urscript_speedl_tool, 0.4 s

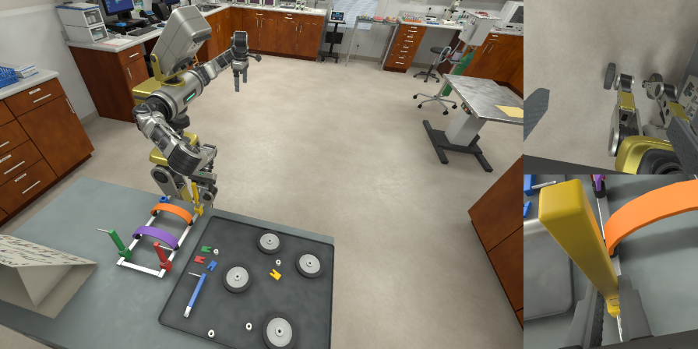R -240 789 698, -19 68 -70, -97 0 25, 15. L -82 495 1218, 0 100 0, -26 0 -97, 110. Base. Camera 883, 3 67 74, 100 -5 0

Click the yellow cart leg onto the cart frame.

speedl(in_tool([-0.006, 0.009, 0.002, 0.00, 0.00, 0.00]), a=5) # right
rq_move(255) # right
speedl(in_tool([0.000, 0.000, 0.000, 0.00, 0.00, 0.00]), a=5) # left
rq_move(0) # left
set_base([0.000, 0.000, 0.000])
